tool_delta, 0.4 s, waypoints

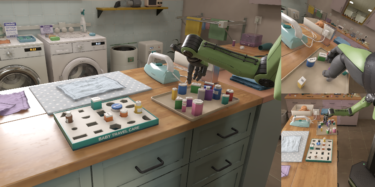R 244 364 1035, -7 98 20, 68 -10 72, 36, tips 15 21 124, 24 73 126, 6 73 125, -10 40 66. Base. Camera 467, 1 39 92, 100 -2 0

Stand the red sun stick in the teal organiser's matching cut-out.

R477526499491503511499t500500500i500500500m500500500r500500500 B500500500
